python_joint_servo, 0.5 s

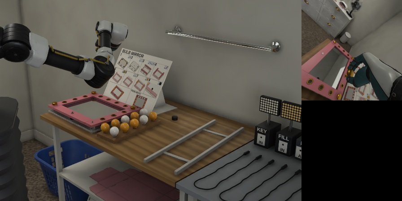R joints 31 55 82 71 -79 -39, 520 -524 270, 13 -9 -99, 85 53 7, 19, tips 14 28 125, 24 61 125, 6 63 125, -11 43 56, -22 42 51. Torso joints 398. Base. Camera -1367 -334 779, 92 -20 -34, -21 -98 -1
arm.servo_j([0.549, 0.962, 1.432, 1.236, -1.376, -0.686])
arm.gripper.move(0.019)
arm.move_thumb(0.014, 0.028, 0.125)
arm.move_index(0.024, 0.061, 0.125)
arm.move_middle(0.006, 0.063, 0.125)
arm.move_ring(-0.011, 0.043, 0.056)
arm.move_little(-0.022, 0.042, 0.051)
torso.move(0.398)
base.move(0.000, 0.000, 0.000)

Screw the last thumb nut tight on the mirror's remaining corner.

arm.servo_j([0.386, 1.009, 1.484, 1.403, -1.302, -0.845])
arm.gripper.move(0.004)
arm.move_thumb(0.014, 0.039, 0.122)
arm.move_index(0.023, 0.059, 0.124)
arm.move_middle(0.006, 0.055, 0.121)
arm.move_ring(-0.011, 0.043, 0.055)
arm.move_little(-0.021, 0.041, 0.051)
